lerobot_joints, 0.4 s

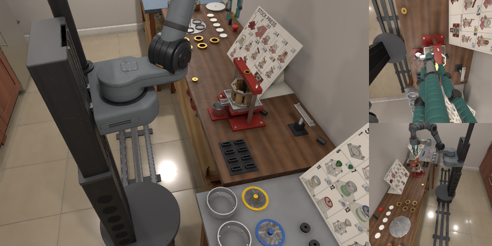R joints 4 -39 23 69 -34 107 -121, 529 205 1200, 0 0 -100, 85 52 0, 27. Torso joints 840. Base. Camera 33 -694 1648, 22 66 -72, 95 -33 -1
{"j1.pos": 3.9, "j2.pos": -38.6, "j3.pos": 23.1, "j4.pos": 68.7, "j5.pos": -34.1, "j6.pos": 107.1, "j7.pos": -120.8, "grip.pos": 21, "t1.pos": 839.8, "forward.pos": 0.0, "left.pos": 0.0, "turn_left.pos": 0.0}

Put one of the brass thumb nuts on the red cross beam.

{"j1.pos": 3.7, "j2.pos": -38.6, "j3.pos": 23.1, "j4.pos": 68.6, "j5.pos": -34.3, "j6.pos": 107.2, "j7.pos": -120.7, "grip.pos": 14, "t1.pos": 839.8, "forward.pos": -0.2, "left.pos": -4.1, "turn_left.pos": -5.7}
